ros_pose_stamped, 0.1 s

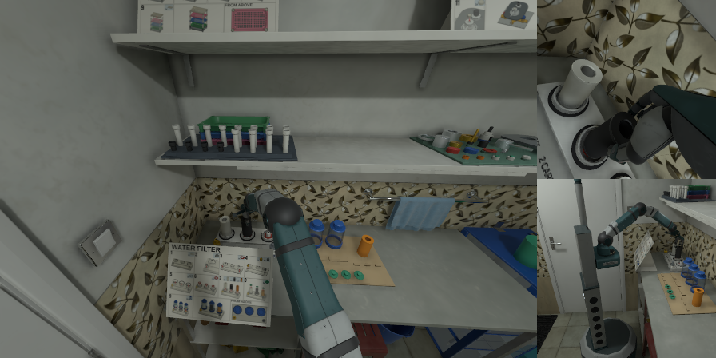R 769 70 158, 0 0 -100, 100 8 0, 32, tips 15 15 124, 15 78 125, 6 45 63. Base. Camera 27 149 847, 83 -23 -50, -27 -96 0
pose: {position: {x: 0.7686, y: 0.0697, z: 0.1576}, orientation: {x: -0.679, y: -0.734, z: 0.001, w: 0.001}}
gripper: {position: 0.0318}
thumb: {thumb_x: 0.0147, thumb_y: 0.0147, thumb_z: 0.1243}
index: {index_x: 0.0146, index_y: 0.0781, index_z: 0.1251}
middle: {middle_x: 0.0064, middle_y: 0.0448, middle_z: 0.0628}
base: {forward: 0.0000, left: 0.0000, turn_left: 0.000}

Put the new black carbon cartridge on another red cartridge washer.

pose: {position: {x: 0.7681, y: 0.0694, z: 0.1489}, orientation: {x: -0.679, y: -0.734, z: 0.001, w: 0.000}}
gripper: {position: 0.0163}
thumb: {thumb_x: 0.0154, thumb_y: 0.0316, thumb_z: 0.1215}
index: {index_x: 0.0164, index_y: 0.0613, index_z: 0.1225}
middle: {middle_x: 0.0064, middle_y: 0.0448, middle_z: 0.0627}
